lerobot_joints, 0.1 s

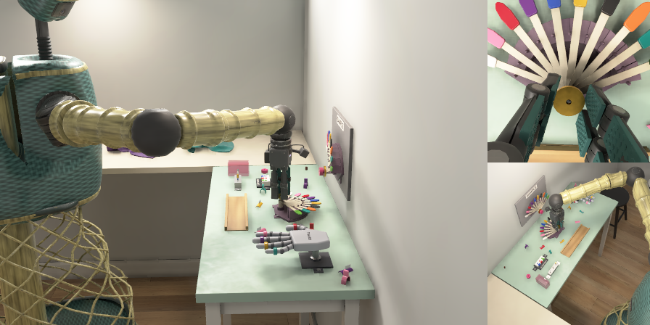R joints 113 72 61 106 -85 -82 68, 675 -488 68, 0 0 -100, -59 -80 0, 30. Torso joints 554. Camera -6 -1924 677, 35 89 -31, 93 -37 -2
{"j1.pos": 113.5, "j2.pos": 72.3, "j3.pos": 61.4, "j4.pos": 106.1, "j5.pos": -85.0, "j6.pos": -82.1, "j7.pos": 68.2, "grip.pos": 27, "t1.pos": 554.5}

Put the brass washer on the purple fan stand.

{"j1.pos": 113.3, "j2.pos": 72.0, "j3.pos": 61.4, "j4.pos": 105.7, "j5.pos": -85.0, "j6.pos": -81.9, "j7.pos": 68.1, "grip.pos": 19, "t1.pos": 554.5}
